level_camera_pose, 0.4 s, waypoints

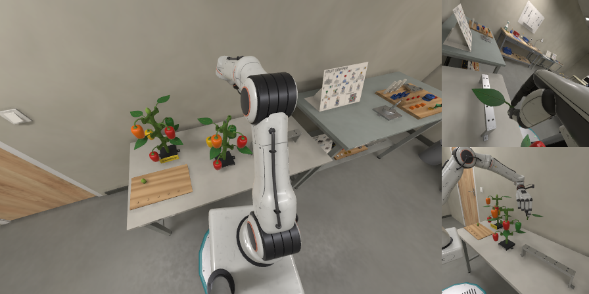R 202 539 652, 18 98 2, 93 -17 -32, 0, tips 21 53 175, 24 80 177, 9 64 89, -14 61 80, -31 59 72. Base. Camera 910, 0 80 60, 100 0 0
R551635413518598502593483468000t500500500i500500500m500500500r500500500l500500500 B500500500

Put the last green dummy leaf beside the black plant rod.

R525623405522597505587483454000t503516495i502484494l501500501
